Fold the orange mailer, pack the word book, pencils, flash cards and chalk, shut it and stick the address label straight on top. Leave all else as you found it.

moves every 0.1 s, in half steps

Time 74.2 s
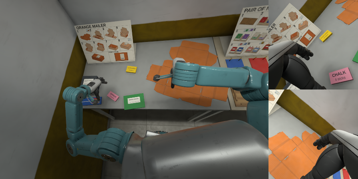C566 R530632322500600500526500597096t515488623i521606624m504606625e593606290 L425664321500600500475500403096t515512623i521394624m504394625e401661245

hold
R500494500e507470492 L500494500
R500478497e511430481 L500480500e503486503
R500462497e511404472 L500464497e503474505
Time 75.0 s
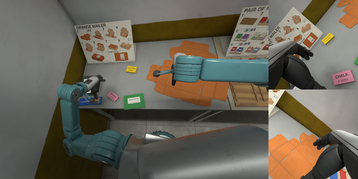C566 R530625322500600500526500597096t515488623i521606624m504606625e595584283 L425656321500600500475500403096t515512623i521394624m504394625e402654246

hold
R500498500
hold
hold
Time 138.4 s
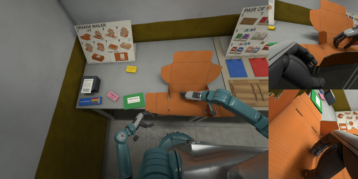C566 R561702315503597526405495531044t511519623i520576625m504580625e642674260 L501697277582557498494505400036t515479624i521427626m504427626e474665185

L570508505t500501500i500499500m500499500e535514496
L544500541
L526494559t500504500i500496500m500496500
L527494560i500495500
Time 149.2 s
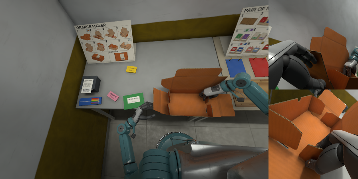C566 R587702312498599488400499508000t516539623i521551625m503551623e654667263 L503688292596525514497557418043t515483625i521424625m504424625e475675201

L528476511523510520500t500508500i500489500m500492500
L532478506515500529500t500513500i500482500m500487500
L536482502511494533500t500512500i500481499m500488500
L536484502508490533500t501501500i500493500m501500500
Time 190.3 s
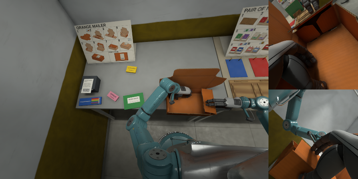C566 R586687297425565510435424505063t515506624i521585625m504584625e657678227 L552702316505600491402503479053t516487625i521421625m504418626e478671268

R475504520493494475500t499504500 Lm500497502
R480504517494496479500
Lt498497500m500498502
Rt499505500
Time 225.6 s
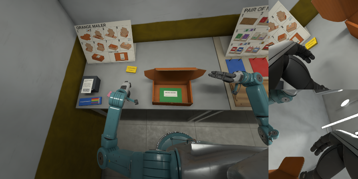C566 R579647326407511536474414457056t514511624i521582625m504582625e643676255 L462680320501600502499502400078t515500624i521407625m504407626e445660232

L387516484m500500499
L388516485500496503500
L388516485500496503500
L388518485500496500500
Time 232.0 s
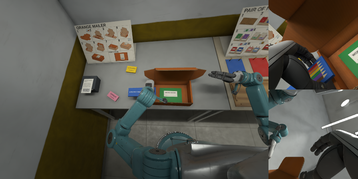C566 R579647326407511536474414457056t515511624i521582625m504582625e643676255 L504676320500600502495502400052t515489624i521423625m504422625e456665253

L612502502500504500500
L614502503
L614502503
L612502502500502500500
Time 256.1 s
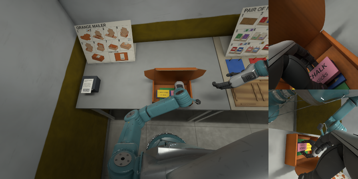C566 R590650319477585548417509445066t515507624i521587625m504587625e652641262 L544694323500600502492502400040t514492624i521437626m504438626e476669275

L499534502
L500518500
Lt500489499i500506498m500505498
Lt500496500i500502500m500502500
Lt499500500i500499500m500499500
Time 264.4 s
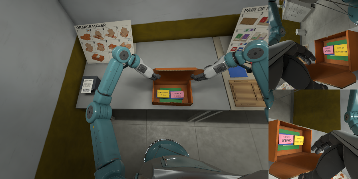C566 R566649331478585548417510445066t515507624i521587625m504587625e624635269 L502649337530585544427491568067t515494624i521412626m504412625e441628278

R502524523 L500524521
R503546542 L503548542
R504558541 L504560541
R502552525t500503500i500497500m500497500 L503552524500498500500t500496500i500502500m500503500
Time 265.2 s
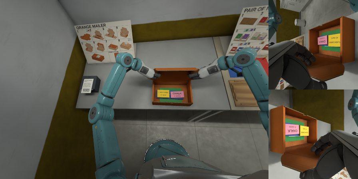C566 R567661339483583553411511455055t515513624i521582625m504585625e623641267 L503661344525583550420489559057t515488624i521416626m504415625e441634277

R498500487510536501500t500509500i500494500m500496500 L502500489508466497500t500496500m500502500
R496500486507536501500t500499500i500497500 L500500487508464497500t501488499i499506499m500504499
R494502489506536500500t501501500m500499500 L502500489507464498500t502480497i499511499m500506499
R491502489504536501500t501508499i500495500m500496499 L506500487504464498500t502481497m500507499
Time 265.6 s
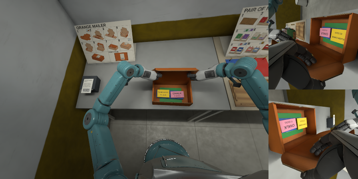C566 R566661336500579561402513483050t514515624i521578625m505582625e628646262 L503661342510579561406487533043t515479623i521424625m504418625e434637271

R491500489504536501500t502518497i500490499m499494499 L510500488504464498500t502482496i500511498m500510499
R492500491504536501500t502520496i500489498m499494499 L509502489504464498500m500509499
R488500492503536503500t502519496i500489498m499491499 L509502489501464498500t501494499i500503499m500505499
R487500494502536501500t502514497i500492498m500491499 L512502489498466499500t501494500i500503500m500505500
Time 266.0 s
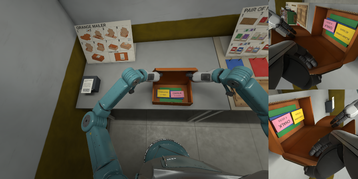C566 R565660334515578561401512509025t515531621i521566623m504577624e627649260 L504660339495578563401488507020t516466621i521434623m505428623e432639269

R484500494499534502500t501511498i500493499m500492499 L515500492498466499500t501494499i500504500m500504500
R484500494497534500500t501510498i500495499m500494499 L518500492498466499500t501493498
R481500494497532500500t501510498i500495500m500495500 L517500493497468500500t501493498
R483500496496528502500t501507498i500498500 L514500493496472499500t501493499i500504500m500504500
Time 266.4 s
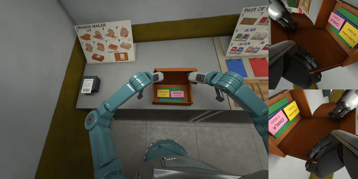C566 R563660333529578555406512533011t515537621i521558622m504567623e622650262 L506660338480578559402488483014t516464621i521438623m505432623e435641271

R485500495t501507498i500498500m500497500 L512500495t501492498i500504499m500504500
R487500497499502502500t501504499i500500501m500499500 L511500494498496499500t501494499i500502500
R490500496500494503500t501506498i500499500m500499500 L511500494498504499500t501493498i500501500
R491500495500488503500t501504499i500501500 L508500494500512497500t500496499i500499500
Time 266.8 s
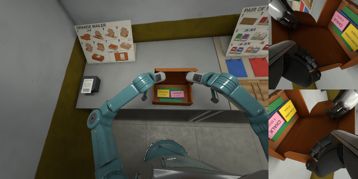C566 R561660332531579553408510538008t515538621i521557623m504565623e620651263 L508660337478579557403490477008t516461621i521441623m505436623e437641271

R495500493502478504500t502506498i500499499 L504502495501522496500t501494498i500501500
R497500495505470504500t501504499i500501500 L500502494502530494500t500496498i500499500
R501502496505464504500t502506498i500499500 L498500496502536494500t501494498i500501500
R501500496503464505500t501507498i500498500m500499500 L497500497502534494500t501493497i500502499m500501499
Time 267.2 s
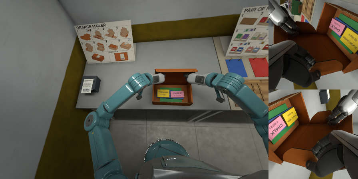C566 R560660331518578559402507520007t515539621i521557622m504565623e625651260 L508661336493579561400493497007t516460621i521441623m505436623e433641269

R501500498502478504500t502511497i500494499m500496500 L498500499503522497500t501489497i500506499m500505500
Rm500495500 Lm500505500
Rt501511496i499494498 Li500504499
Rt501512496i499493498m500496499 Lt501489496i500506498m500504499
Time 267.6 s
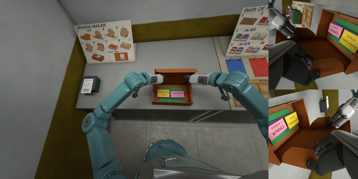C566 R561660331511578562401505511002t516541622i521555623m504560623e627651259 L508660335500578562400495506001t516458621i521443623m505440623e431641268

Li500507498
Rt501513496i500493498 Lt501489496
R492502501t501513495i500492497m500498500 L507500498t501488496m500502500
R486504498501500498500t501514495i500491497 L511504496502500501500i499507497
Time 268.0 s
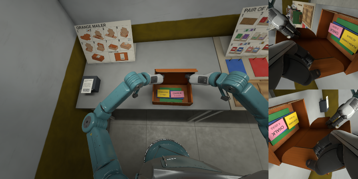C566 R560660331510578562401505511000t516541622i521555624m504558623e627651259 L508660335500578562400495506000t516458622i521444623m505443623e432641268

R487512484513498498500m500498500 L510512482514500499500t501487495i499508497m500502500
R491522468525498498500 L505522467525500498500t501486494
R494528458531500498500t501515494 L498528459531500498500i500509497
R493532459534500498500 L497532461534500498500m500501500
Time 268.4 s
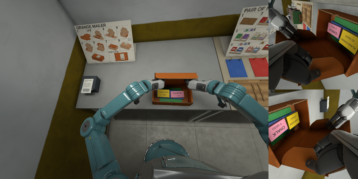C566 R559662326511567573401504512000t516540623i521555624m504556623e629656252 L509663330501567574400495505000t516458622i520443624m505445623e427646262

R493536462534500498500 L500534463534500498500
R493538465532500496500 L500538466534500498500
R495540469534500495500 L501540469534500498500
R495544472534498495500 L499542470534500498500
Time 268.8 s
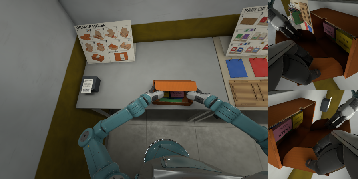C566 R558668319513547587401504513000t516540623i521555624m504555623e632665238 L509668323502547588400496504000t517458622i520443624m505446623e423655249

R494544474534498498500 L499544473534500498500
R496542478532498496500 L500542476531502501500
R505528485519488487500 L493528486521512510500
R514514493506480478500 L485512495510520519500
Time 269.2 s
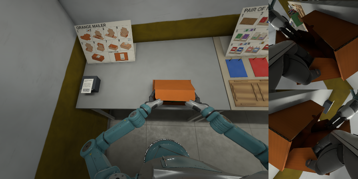C566 R558675314511527596401506510000t516541623i521555624m504555623e634670225 L508675319505527596400494507000t517458622i520443624m505446623e421661237

R513504500499484483500 L487504502503516515500
L493504502
Rt501515494i499489496m500499500
L499504502499500502500
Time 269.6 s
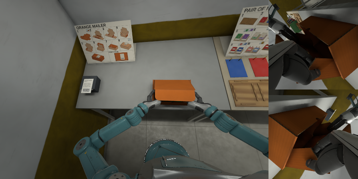C566 R560675314506526596401513503000t516541622i521555624m504555623e639665228 L506675319510526596402488514000t517457622i521443624m505445623e417656239

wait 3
L502502501t500493498i500505498
Lt501500500i500501500m500501500
Lt500501500i500499500m500499500
Lt500501499i500498500m500498500
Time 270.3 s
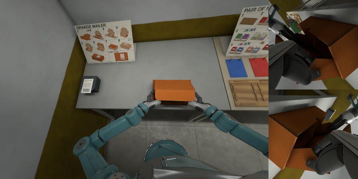C566 R560675314506527596401513503000t515541622i520555625m504555623e639665228 L506675319510526596402487514000t517460623i521443624m505445623e417655239

Lt500501499i500497500m500497500
Ri500488495m500499500 Lt500501499i500496500m500496500
Lt500509501i500493501m500492501
Lt499512502m500492502
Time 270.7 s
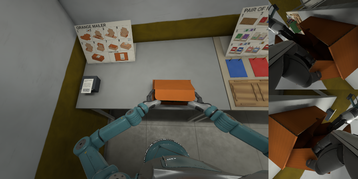C566 R560675314506527596401513503000t515541622i521555624m504554623e639665228 L506675319510527596402487514010t516464622i521438624m505440623e417655240

Lt499513502i500495501m500493502
Lt499508501
Lt500502500
Lt500498500
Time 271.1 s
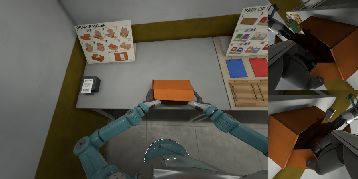C566 R560675314506527596401513503000t515541622i521555624m504554623e639665228 L506675319510527596402487514027t515476624i521434625m505434625e417655240

L498502487506500500500m500499500
L496504462514500499500
L494508442520500499500
L493508438523500498500
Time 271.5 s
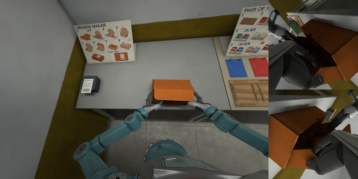C566 R560675314506527596401513503000t515541622i521555624m504554623e639665228 L506675312510519598402486513026t515474624i521433625m505433625e417659231

L475504455513494498500t500506500i500493500m500494500
L445496481494484498500t500511500i500488500m500489500
L422492504479476497500t500516500i500484500m500484500
L419488514470474498500
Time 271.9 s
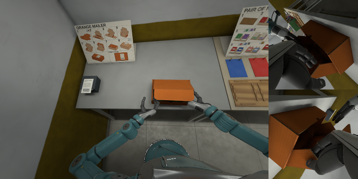C566 R560675314506527596401513503000t515541622i521555624m504554623e639665228 L495675307501520598401488504046t515484624i521422625m504422625e412657220

L435480526469474497500t500501500i501500500m499500500
L462468541470474495500t500502500i500499500m500499500
Rt503516494i499487495 L485460554470474495500t500507500i500493500m500493500
L499454560470474498500t500514500i500486500m500486500
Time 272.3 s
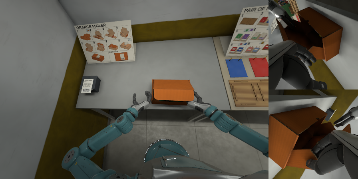C566 R560675314506527596401513503000t515541622i521555624m504554623e639665228 L485670314484542590401490487058t515490624i521417625m504416625e410650230

L503452561470474498500t500517500i500485500m500483500
L503452561469474497500t500517499i500486500m500483500
Rm500500501 L504456559469476497500t500513498i500487498m500486499
L510460556470476498500m500492499
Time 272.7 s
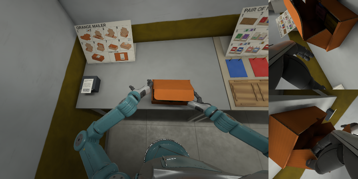C566 R560675314506527596401513503000t515541623i521554625m504555623e639665228 L485661327470561574405487472096t515511624i521397625m504395625e420651250

L521470550470474498500
L534484543471474496500
L545498534471474496500
L554508526471474496500
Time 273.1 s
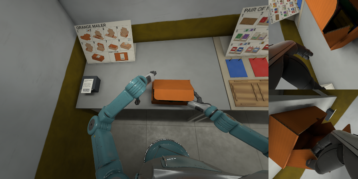C566 R560675314506527596401513503000t515541623i521555625m504555624e639665228 L491658335460575552411481458096t515513623i521393624m504392625e437648267

L560512523470476498500
L561514524470476498500
L561516524471474496500
L563516522471474496500
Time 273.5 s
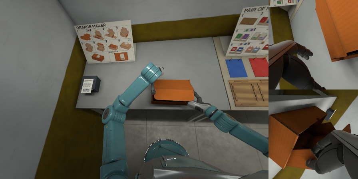C566 R560675314506527596401513503000t515541623i521555625m504555624e639665228 L504661339454585525420472448096t515513623i521393624m504392625e456643278

L563518522471476496500e575454533
L563522522471476496500e569440530
L558540518476478500500e572452520
L557570510482484508500
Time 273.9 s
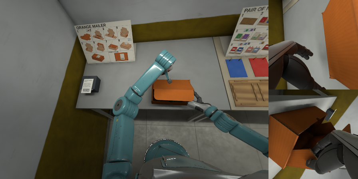C566 R560675314506527596401513503000t515541623i521555625m504555624e639665228 L517666342452588499429461441096t515513623i521393624m504392625e473633284

L543572503489490509500
L521542500
hold
Ri499486494
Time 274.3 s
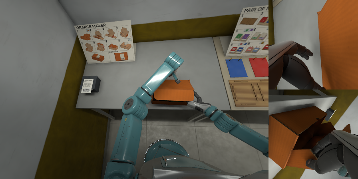C566 R560675314506527596401513503000t515541623i521555625m504555624e639665228 L523676342449585492434455440096t515513623i521393624m504392625e482633283

hold
hold
L499500502
Ri497486493m500498498
L500500503
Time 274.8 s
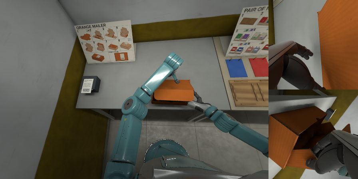C566 R560675314506527596401513503000t515541623i520554624m504554623e639665228 L523676342449586492434455440096t515513623i521393624m504392625e481633283

hold
Rt504516494m500499500
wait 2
L494518498498508506500
L491534495496516510500
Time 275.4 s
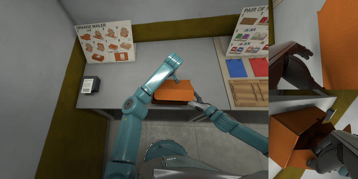C566 R560675314506527596401513503000t515542623i519554624m504555624e639665228 L522677342447585493433454442096t515513623i521393624m504392625e481633283

L497536492498520511500
Rt503512495i501489496m500500499 L502526491499520510500
Rt501504499i501496499m500500499 L502514494499514507500
Rt500499500i500501500m500501500
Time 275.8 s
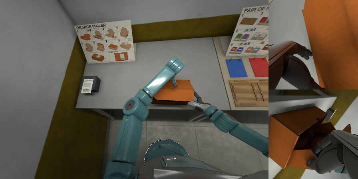C566 R560675314506527596401513503000t515541623i520555625m504555623e639665228 L522682341441581499430448451096t514515622i521393624m504392625e482636282

hold
Rt500498500i499502500m500502501 Lt502499500
Rt500498500i499502500m500503501
R500500500t500493500i500506500m500506501 Lt502498500
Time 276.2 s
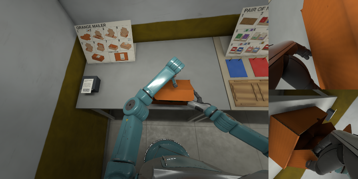C566 R560675314506527596401513503004t514538623i518558625m504558624e639665228 L522682341441580499430448452096t514515622i521393624m504392625e482635282

Rt501489501i501509500m500509501 Lt502498501
Rt501490501i502508501m500508501
Lt503498501
Rt500497500
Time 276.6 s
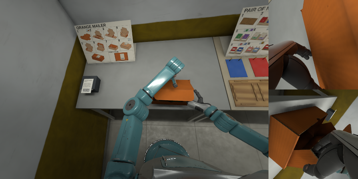C566 R560675314506527596401513503024t515528624i520566626m504566625e639665228 L522682341441580499430448452096t514514622i521393624m504392625e482635282

Rt500498500i501501500m500501500
Lt503498501
Lt503497501
R500500497503500500500
R495502475514500499500
R491502452524500497500
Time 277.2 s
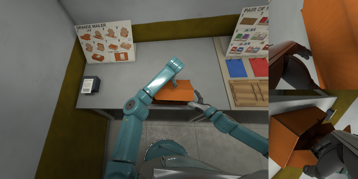C566 R559675313506523597401513503025t515527624i521567625m504567625e638667225 L522682341441580499430448452096t515514622i521393624m504392625e482635282

R487502441530500496500 Lt503497501
R497502445528500498500t500497500i500503500m500503500
R538498459512500508500t500492500i500508500m500509500
R580492474494502519500t500491500i500509500m500509500 Lt504497501
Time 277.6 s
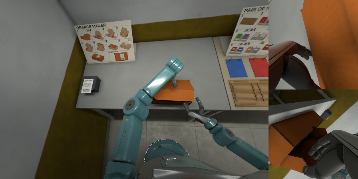C566 R561675302506507600401512505032t515524624i521570626m504570625e637670208 L522682341441580499430448452096t515514622i521393624m504392625e482635282

R584482485485502527500
R563474491481502531500
R535468496478502531500m500501500
R513466498478502531500
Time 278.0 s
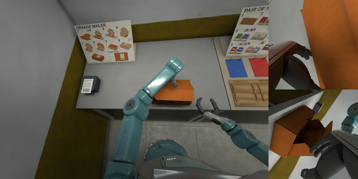C566 R575670299504522597401491506044t515517624i521577626m504576625e649659202 L522682341441580499430448452096t515514622i521393624m504392625e482635282

R502464501479502530500
R499464502479502530500
R499468504478502531500
R502472510478502531500 Lt504497501
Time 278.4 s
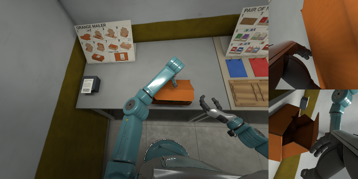C566 R575663299499537593405471511045t515517624i521577626m504577625e652656205 L522682341440580499430447452096t515514622i521393624m504392625e482635282

R501472511480502533500
R498470511480502533500 Lt504496501
R489474509478502531500
R478480507479502530500 Lt504495502
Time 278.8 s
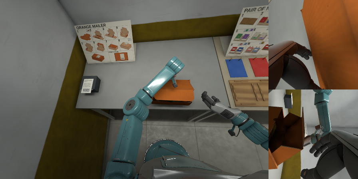C566 R573658301490550586415451518045t515517624i521577626m504577625e653655209 L522682341440580499430447452096t515513622i521393624m504392625e482635282

R458490506479502530500 Lt505495502
R442496500478502531500 Lt505494502
R432498496478502531500
R430498492480500533500 Lt505493502
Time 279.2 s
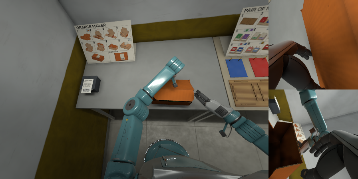C566 R562657301478560577428437528045t515517624i521577626m504577625e643665214 L522682341440580499430447452096t515512623i521393624m504392625e482635282

R430496492480500533500
R431496491478502531500
R431500494478502531500
R429504499478502531500
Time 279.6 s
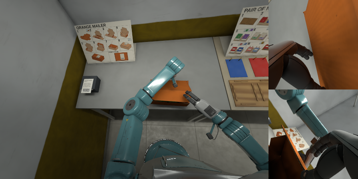C566 R547657299464564568444427540047t514515624i521577626m504577625e626677215 L522682341440580499430447452096t515509624i521393624m504392625e482635282

R428504504478502531500
R435502502481500528500
R460502500489500519500
R486502501
